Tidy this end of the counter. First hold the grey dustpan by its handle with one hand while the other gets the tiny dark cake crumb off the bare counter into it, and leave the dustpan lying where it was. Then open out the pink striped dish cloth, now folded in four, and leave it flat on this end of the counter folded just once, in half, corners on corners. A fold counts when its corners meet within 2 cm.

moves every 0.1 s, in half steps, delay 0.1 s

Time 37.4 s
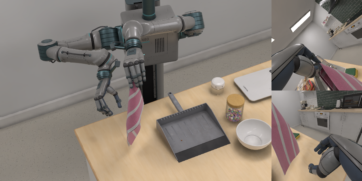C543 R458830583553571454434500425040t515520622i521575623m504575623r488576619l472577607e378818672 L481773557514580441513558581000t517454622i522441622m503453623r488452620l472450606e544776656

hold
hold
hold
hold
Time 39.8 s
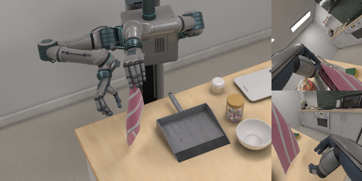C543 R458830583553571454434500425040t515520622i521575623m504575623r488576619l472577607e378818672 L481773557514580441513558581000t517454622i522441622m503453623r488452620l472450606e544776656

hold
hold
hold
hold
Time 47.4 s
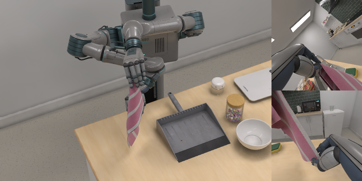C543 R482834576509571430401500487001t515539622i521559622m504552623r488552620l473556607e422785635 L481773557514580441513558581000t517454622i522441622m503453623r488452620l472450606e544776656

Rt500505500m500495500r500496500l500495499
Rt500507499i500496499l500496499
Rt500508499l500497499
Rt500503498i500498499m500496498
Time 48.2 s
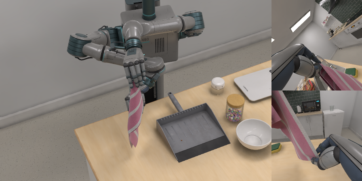C543 R482834576509571430401500487000t515540623i521556621m503550624r488548620l472550606e422785635 L481773557514580441513558581000t517454622i522441622m503453623r488452620l472450606e544776656

Rt501514495i499502500m501495497
Rt502521491i499494498m501492496
Rt502525487i499490497m502490495
Rr500499500
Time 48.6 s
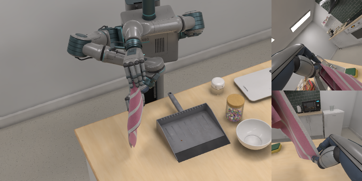C543 R482834576509571430401500487000t517545622i520559622m504551624r488549620l472551606e422785635 L481773557514580441513558581000t517454622i522441622m503453623r488452620l472450606e544776656

hold
Rt500522489
hold
hold
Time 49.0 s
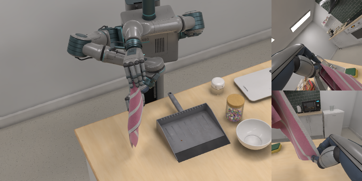C543 R482834576509571430401500487000t519545622i520559622m507552625r488548620l472551606e422785635 L481773557514580441513558581000t517454622i522441622m503453623r488452620l472450606e544776656

hold
hold
hold
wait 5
R496494496502496504500 L502494498502500502500
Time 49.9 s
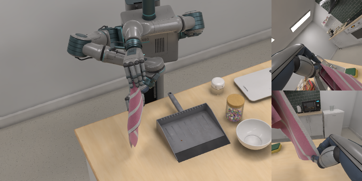C543 R482834576509571430401500487000t519545622i520559622m507552625r488548620l472551606e422785635 L481773557514580441513558581000t517454622i522441622m503453623r488452620l472450606e544776656

R491488491503492506500 L506488499502498504500
R487486491505488509500 L508486499501498508500
R485486488505486511500 L508484499503498510500
R483482486505484513500 L512484499503496510500
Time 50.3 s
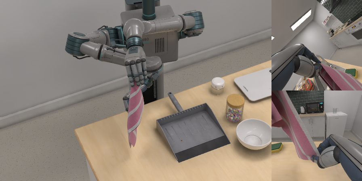C543 R479832574510574433403494478000t519545622i520559622m507552625r488548620l472551606e419785637 L482770557511581443508557582000t517454622i522441622m503453623r488452620l472450606e544776657

R481480484507482515500 L514484501503496510500
R479480484507480515500 L518484502505496511500
R480480482507478515500 L520486502507498511500
R478480480508478517500 L522488504507498513500
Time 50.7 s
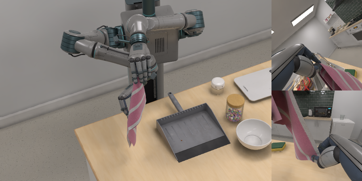C543 R475827571512578439408485463000t519545622i520559622m507552625r488548620l472551606e413784640 L486767557505584446502554584000t517454622i522441622m503453623r488452620l472450606e545775657

R476480480508476519500 L528490505507496513500
R476480480508474519500 L533494507507494515500
R476480478508474519500 L535500511507496515500e540502498
R472480475510474521500 L539506514507496515500
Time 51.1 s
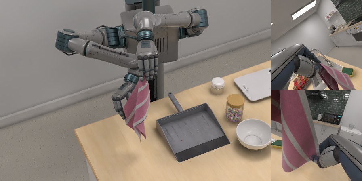C543 R469823566511584446420476446000t519545622i520559622m507552625r488548620l472551606e407785644 L492765559498587450494550586000t517454622i522441622m503453623r488452620l472450606e551775658

R472484475510474521500 L541516516507494515500
R474484477508474521500 L540524518507494515500
R474484477508472521500 L538532520508496517500
R472486477510472521500 L536540522508496517500e562514506
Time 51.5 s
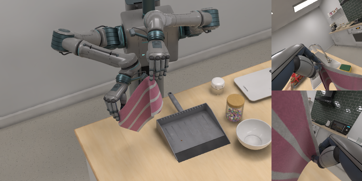C543 R463820561507589454437468429000t519545622i520559622m507552625r488548620l472551606e401787648 L501770563489588454485544588000t517454622i522441622m503453623r488452620l472450606e564775659

R474488475510472521500 L534548521509496515500e560518506
R472488475510472521500 L528554519509494515500e556518507
R472490475510472521500 L522556518508494517500e548518507
R472492477510472521500 L514562517508496517500
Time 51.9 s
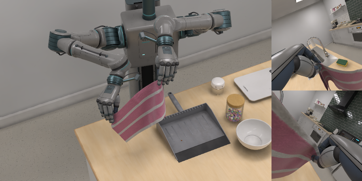C543 R457817556501593462459466415000t519545622i520559622m507552625r488548620l472551606e398790650 L506782568480589458476537590000t517454621i522441622m503453623r488452620l472450606e576779661

R474492477508472519500 L511562513507496515500
R476494478508474519500 L505558509507496515500
R474496477508474519500e494512499 L499558508507496515500e520522498
R476496478508476519500e496512498 L493556505507496513500e515522493
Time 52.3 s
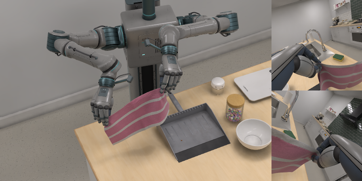C543 R451816551494595468483468407000t519545622i520559622m507552625r488548620l472551606e396792651 L507795570471588462470530591000t517454621i522441622m503453623r488452620l472450606e583783661

R478496480508476519500 L490550503507496513500e509518493
R478498480508476517500 L490546501507496513500
R480498482506478517500 L490544499507496513500
R481498484506480517500 L488540499505496513500
